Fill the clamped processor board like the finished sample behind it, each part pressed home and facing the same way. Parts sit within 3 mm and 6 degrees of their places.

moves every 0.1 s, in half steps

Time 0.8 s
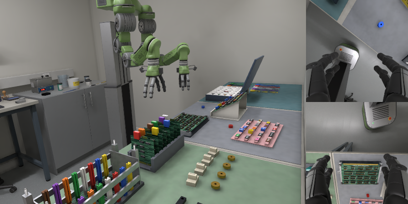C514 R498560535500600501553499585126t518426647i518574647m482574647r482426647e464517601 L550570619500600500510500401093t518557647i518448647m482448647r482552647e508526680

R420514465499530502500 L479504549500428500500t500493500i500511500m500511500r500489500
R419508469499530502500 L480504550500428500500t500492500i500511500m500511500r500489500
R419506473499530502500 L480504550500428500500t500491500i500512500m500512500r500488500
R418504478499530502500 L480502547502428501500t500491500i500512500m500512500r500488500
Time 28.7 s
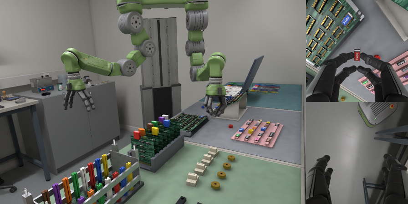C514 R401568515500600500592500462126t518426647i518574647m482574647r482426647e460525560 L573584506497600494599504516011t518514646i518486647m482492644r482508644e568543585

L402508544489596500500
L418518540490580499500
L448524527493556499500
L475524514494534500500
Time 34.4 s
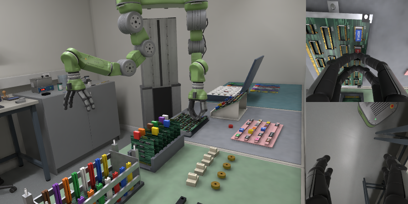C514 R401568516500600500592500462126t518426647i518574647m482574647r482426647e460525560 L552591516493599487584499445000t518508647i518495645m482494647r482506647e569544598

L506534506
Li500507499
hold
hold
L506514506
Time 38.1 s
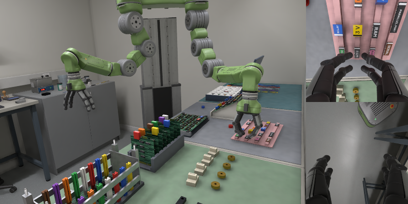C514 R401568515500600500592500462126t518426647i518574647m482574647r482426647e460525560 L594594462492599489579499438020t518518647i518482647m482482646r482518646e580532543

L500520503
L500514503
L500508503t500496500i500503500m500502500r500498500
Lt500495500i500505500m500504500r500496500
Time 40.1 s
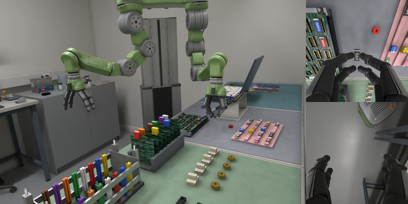C514 R401568515500600500592500462126t518426647i518574647m482574647r482426647e460525560 L568583501493599488581499442012t518513646i518485646m482491645r482510644e568543583

L427502616501496501500
L429508613
L437514603503498503500
L456524572503498503500
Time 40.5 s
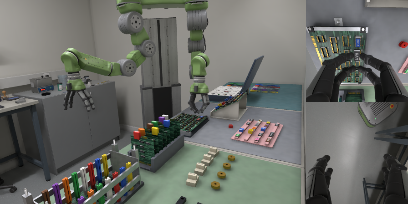C514 R401568515500600500592500462126t518426647i518574647m482574647r482426647e460525560 L554584524493599488583499444012t518513646i518485646m482491645r482510644e570542605

L477532540501498501500
L492524517t500496499i500506498m500499499r500501500
Lt500497499i500505498m500498500
hold
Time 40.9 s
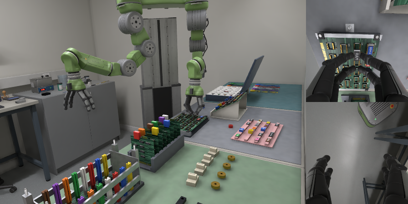C514 R401568515500600500592500462126t518426647i518574647m482574647r482426647e460525560 L551589529493599488583500444012t518513647i518485646m482490645r482510644e572542610

hold
hold
hold
hold
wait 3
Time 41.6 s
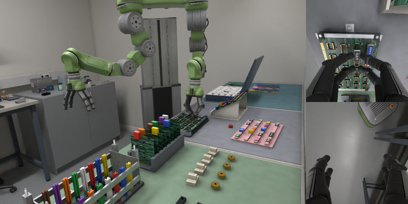C514 R401568515500600500592500462126t518426647i518574647m482574647r482426647e460525560 L551589529492599489583500444012t518513647i518485646m482489645r482510645e572542610

L503504506
L506508508500498500500
L507512510
L506512506
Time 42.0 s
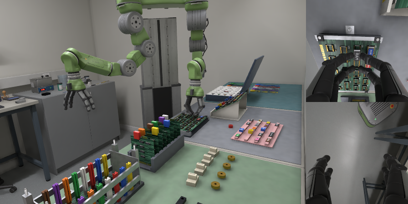C514 R401568515500600500592500462126t518426647i518574647m482574647r482426647e460525560 L551590530493599489584500445012t518513647i518485646m482489645r482510645e572542611

L503512503
L501510501
L501506501
L501504501t500497499i500504499
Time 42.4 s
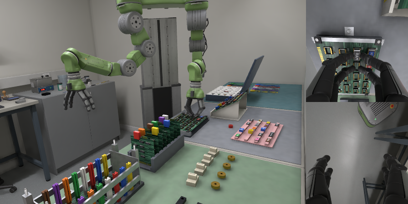C514 R401568515500600500592500462126t518426647i518574647m482574647r482426647e460525560 L552592530493599489584500445012t518513647i518485646m482489645r482510645e573542612

L501504501t500499500i500501500
L500504500t500501500i500499500
Lt500502500i500499500m500498500r500502500
Lt500503500i500498500m500497500r500503500
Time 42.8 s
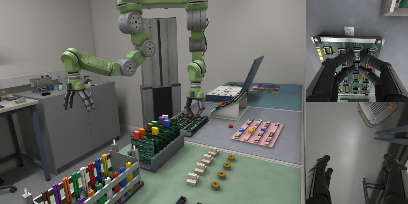C514 R401568515500600500592500462126t518426647i518574647m482574647r482426647e460525560 L552593530493599489584500445014t518514647i518484646m482489645r482511644e573542612

L501502501t500503500i500497500m500497500r500503500
Lt500503500
Li500497500
Lt500503500
Lt500503501i500497501
hold
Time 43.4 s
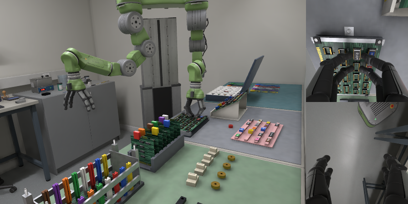C514 R401568515500600500592500462126t518426647i518574647m482574647r482426647e460525560 L552593530493599489584500445019t518517646i518482646m482486645r482514645e573542612

hold
L501494501
L501486501t500499501i500501501m500499502r500502502
L500480500t500495500i500504500m500502501r500499502
L500482500t500494500i500505500m500502501
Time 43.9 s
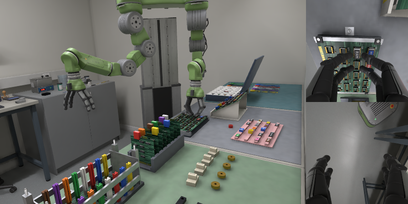C514 R401568515500600500592500462126t518426647i518574647m482574647r482426647e460525560 L552590530493599488584500445018t518517647i518482647m482485646r482515646e572542612

L500488500t500494500i500506500m500504501r500496501
L499494499t500494500i500505500m500504500r500495500
L499500499t500494500i500506500m500505500r500495500
L499504499t500494500i500506500m500506500r500494500
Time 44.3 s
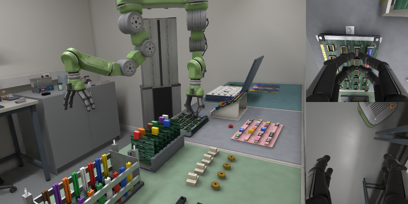C514 R401568515500600500592500462126t518426647i518574647m482574647r482426647e460525560 L551589530493599489584500445004t518509647i518488647m482490647r482510647e572542611

L500508500t500495500i500506500m500505500r500495500
L501510501i500506500m500504500r500496500
L501512501t500496498i500506498m500506498r500494498
L501514504t500494498i500508497m500508497r500492497
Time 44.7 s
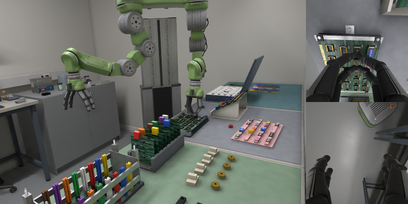C514 R401568515500600500592500462126t518426647i518574647m482574647r482426647e460525560 L551590530493599488584500445000t518505647i518492647m482493647r482507647e572542611

L501520504r500493497
L503524503t500494497i500508496m500508496r500492496
L504528504t500495498i500507497
L503532506
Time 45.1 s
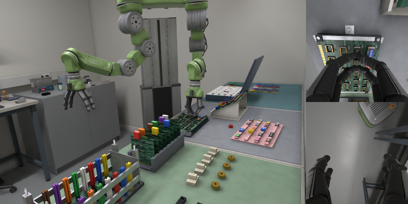C514 R401568516500600500592500462126t518426647i518574647m482574647r482426647e460525560 L551591530493599488584499445000t518504646i518492646m482494647r482506647e573542611

L503532506
hold
hold
L503510506
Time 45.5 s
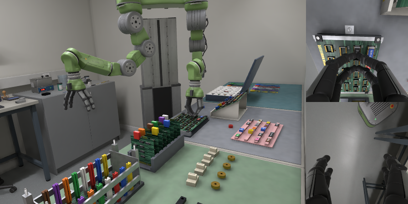C514 R401568516500600500592500462126t518426647i518574647m482574647r482426647e460525560 L551591530494599488584499445000t518504646i518492646m482494647r482506647e573542610

L510488504i500509498
L541464487t501499499i500503499m500503498r500497498
L578448465497502503500t500508499i500495499m500494499r500506499
L603466453t500513500i500490500m500489500r500512500
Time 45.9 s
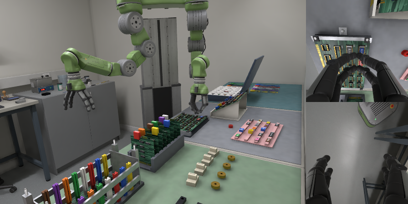C514 R401568515500600500592500462126t518426647i518574647m482574647r482426647e460525560 L559585527492599489583500445000t518506646i518492646m482493646r482507646e569542608

L617486445500504500500t500512500i500490500m500489500
L624498440500504500500
L626498439499506499500
L627500440
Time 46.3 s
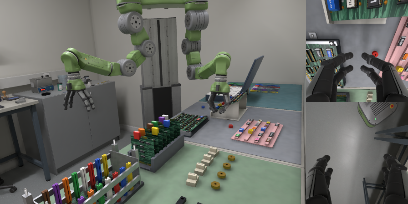C514 R401568515500600500592500462126t518426647i518574647m482574647r482426647e460525560 L584583515491599489581501442020t518518646i518483646m482483646r482518647e567542592

L626502442500504497500
L619510446500504497500
L603522453500506497500
L568536469
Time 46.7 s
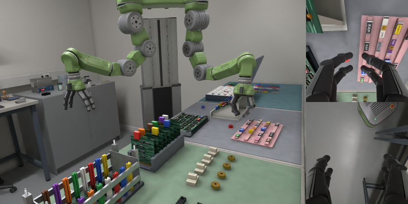C514 R401568515500600500592500462126t518426647i518574647m482574647r482426647e460525560 L608586503491599490579501439020t518518646i518482646m482482646r482518647e576541575

L534540486499502499500
L508526497
hold
hold
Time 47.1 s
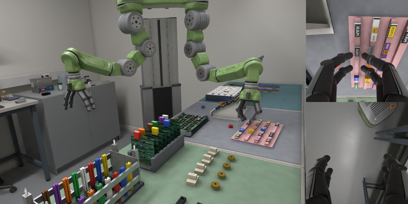C514 R401568515500600500592500462126t518426647i518574647m482574647r482426647e460525560 L612592501491599489579501438020t518518646i518482646m482482646r482518647e578541573

L500500503
hold
hold
hold
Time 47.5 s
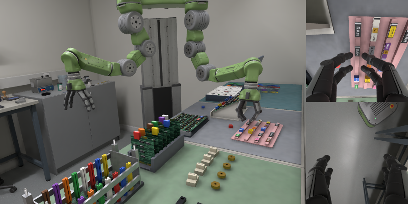C514 R401568515500600500592500462126t518426647i518574647m482574647r482426647e460525560 L612592501491599489579500438020t518518646i518482646m482482646r482518647e578541573

hold
hold
hold
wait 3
L501512501
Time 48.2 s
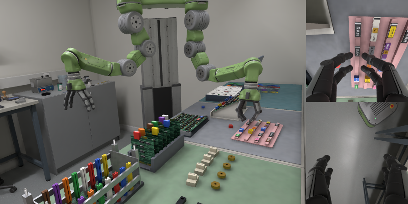C514 R401568515500600500592500462126t518426647i518574647m482574647r482426647e460525560 L612592501491599489579500438020t518518646i518482646m482482646r482518647e578541573

L501526501
L500528503
L499520501499500499500
L499512501
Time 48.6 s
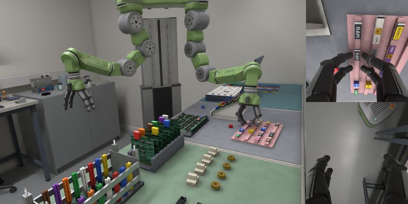C514 R401568515500600500592500462126t518426647i518574647m482574647r482426647e460525560 L612597501491599489579500438020t518518646i518482646m482482646r482518647e578542574

L499508501t500498500i500502500m500502500r500497500
L501504501t500496500i500504500m500504500r500495500
hold
Lt500496500m500503500
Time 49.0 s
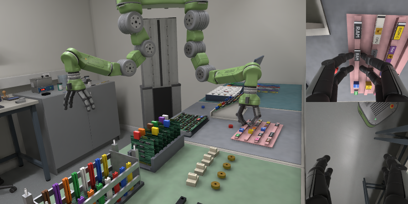C514 R401568515500600500592500462126t518426647i518574647m482574647r482426647e460525560 L612597501492599489579499438014t518515646i518485646m482485646r482514647e578542573

Lt500497499i500504499m500505498r500495498
Lt500496499i500506498m500506498r500493497
L500500503i500507498m500506498
L499484504
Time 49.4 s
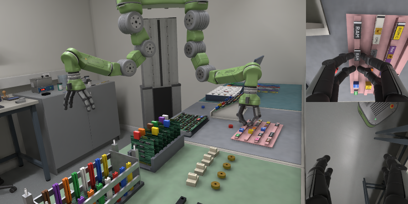C514 R401568515500600500592500462126t518426647i518574647m482574647r482426647e460525560 L612597501492599489579500438012t518514646i518486646m482491645r482508644e578542573

L496464504t500496499r500498500
L482438507i500504499m500500501r500499500
L458428514r500500501
L424446523500498500500t500497499m500499500
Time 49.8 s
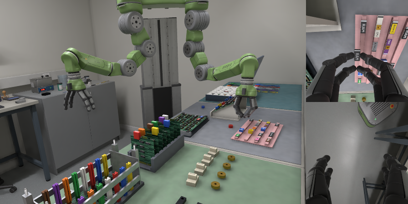C514 R401568515500600500592500462126t518426647i518574647m482574647r482426647e460525560 L607585503492599488579499439012t518514646i518486646m482491645r482507645e576541575

L394474530501496501500
L380492536501496501500t500497499m500500499
L378498534t500495498i500506498m500502499r500498499
L380500536500496503500i500507498
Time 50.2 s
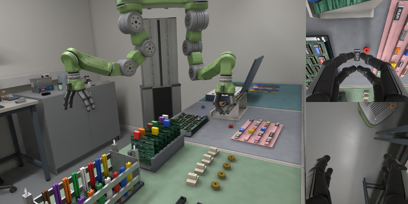C514 R401568515500600500592500462126t518426647i518574647m482574647r482426647e460525560 L582583509493599489580499441012t518514646i518486646m482492644r482507645e569542587

L380502536500496503500r500498499
L378502537501496501500
L381502537501496501500
L390508534500496503500
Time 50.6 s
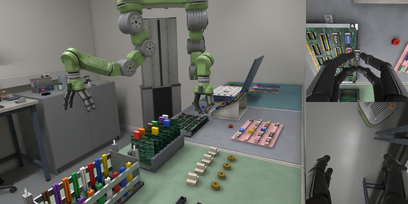C514 R401568515500600500592500462126t518426647i518574647m482574647r482426647e460525560 L560583515494599489582499443012t518514646i518486646m482492644r482507645e568543596

L402514530
L431524521500498503500
L462528513
L484520504
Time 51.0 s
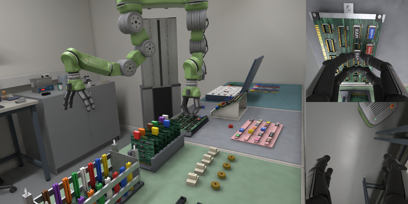C514 R401568515500600500592500462126t518426647i518574647m482574647r482426647e460525560 L545588520493599488583499444012t518514646i518486646m482492644r482506645e570544599

L496508501t500496499i500506498m500501500r500499500
Li500505498m500500501r500500501
hold
hold
hold
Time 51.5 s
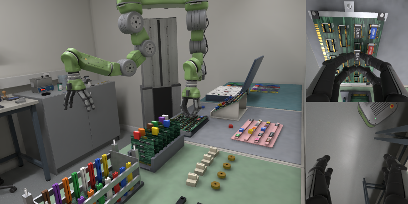C514 R401568515500600500592500462126t518426647i518574647m482574647r482426647e460525560 L544589520493599488583500444012t518514647i518486646m482492645r482507646e570544599

Lt500497499i500504499m500499500r500501500
Lt500498499
Li500503499m500498500r500502500
hold
Li500503499
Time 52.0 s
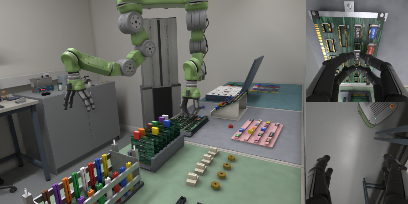C514 R401568515500600500592500462126t518426647i518574647m482574647r482426647e460525560 L544589520492599488583500444012t518514647i518486647m482490645r482509646e570544599

Lt500496499i500506498m500502500r500498499
hold
hold
hold
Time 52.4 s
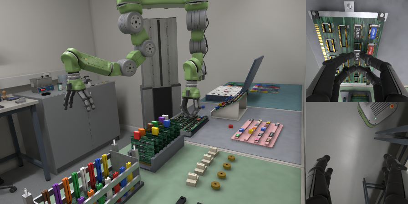C514 R401568515500600500592500462126t518426647i518574647m482574647r482426647e460525560 L544589520493599488583500444012t518514647i518486647m482492645r482507645e570544599

L504504507t500497499i500505498m500499500r500501500
L507508510t500498499i500504499
L507510510i500503499m500498500
L506510508r500501501
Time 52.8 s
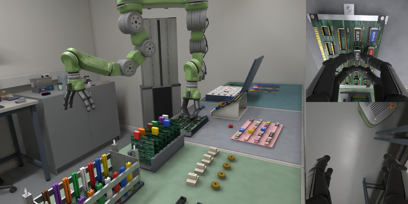C514 R401568515500600500592500462126t518426647i518574647m482574647r482426647e460525560 L545590521492599488583500444012t518514647i518486647m482490645r482508645e571544600

L503510506r500501501
L501510501t500496499i500505498m500501500r500499500
L501508501m500502499r500498499
L501506501t500497499i500504499m500502500
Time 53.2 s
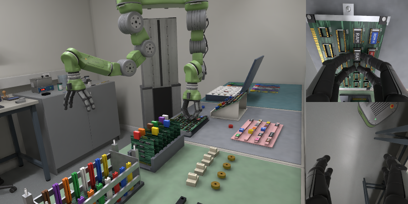C514 R401568515500600500592500462126t518426647i518574647m482574647r482426647e460525560 L546592521493599488583500444012t518514647i518486646m482491645r482507645e571545601

Lt500499500i500501500m500499500r500501500
L501502501t500501500i500499500r500502501
Lt500502500i500498500m500497500r500503501
Lt500503500i500498500m500497500r500504501
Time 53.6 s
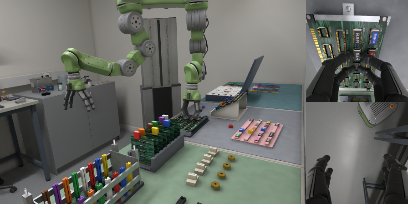C514 R401568515500600500592500462126t518426647i518574647m482574647r482426647e460525560 L546593521493599488583500444014t518515647i518485647m482490645r482509646e571545601

Lt500503500i500497500m500496500r500504500
L501502501t500504500i500496500m500496500r500504500
Lt500504500
Li500496500
Lt500503500
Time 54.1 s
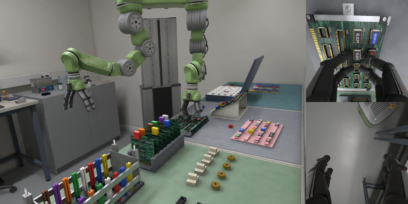C514 R401568515500600500592500462126t518426647i518574647m482574647r482426647e460525560 L546593521493599488583500444020t518518646i518482646m482485645r482513646e571545601

Lt500503501i500497501
hold
Lt500501500i500499500m500498501r500503500
Lt500496499i500505499m500504500r500498499
L501500501i500506498m500504499r500497498
L501492501
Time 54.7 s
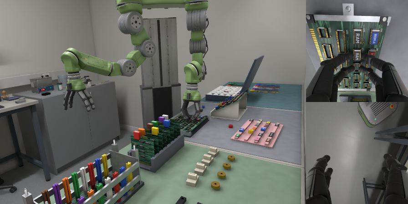C514 R401568515500600500592500462126t518426647i518574647m482574647r482426647e460525560 L546593521493599489583500444015t518516646i518485645m482488645r482512645e571545601

L500484500t500497499i500504499m500503499r500494499
L500480500
L500484500m500502500
L500490500t500500501i500498502m500498502r500503502
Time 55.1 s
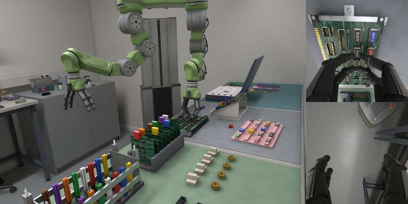C514 R401568515500600500592500462126t518426647i518574647m482574647r482426647e460525560 L545589521493599488583500444011t518514645i518487644m482490644r482508644e571544601

Lt500499502i500500502m500500502r500500502
Lm500501502
Lt500497501i500503501m500503501r500497501
Lt500495500i500504500m500504500r500496500
